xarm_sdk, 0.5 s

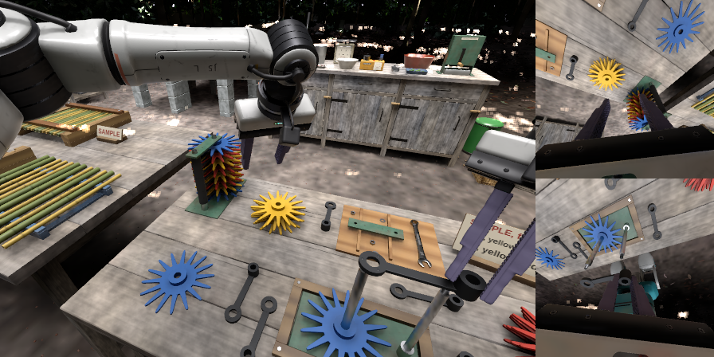R 405 -132 268, -43 25 -87, -50 -86 0, 25. L 597 212 263, 39 32 -87, -63 78 0, 66. Base. Camera 153 32 530, 78 29 -55, 35 -94 0
right.set_servo_cartesian([405.5, -132.2, 267.5, -179.9, 30.1, -30.2])
right.set_gripper_position(165)
left.set_servo_cartesian([597.0, 211.8, 263.3, 180.0, 29.9, -140.9])
left.set_gripper_position(438)
base.move(0.0, 0.0, 0.0)

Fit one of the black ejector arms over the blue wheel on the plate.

right.set_servo_cartesian([429.1, -129.5, 245.5, -179.9, 30.1, -30.1])
right.set_gripper_position(103)
left.set_servo_cartesian([597.1, 211.6, 263.1, 180.0, 29.9, -140.9])
base.move(0.1, 0.0, 0.0)
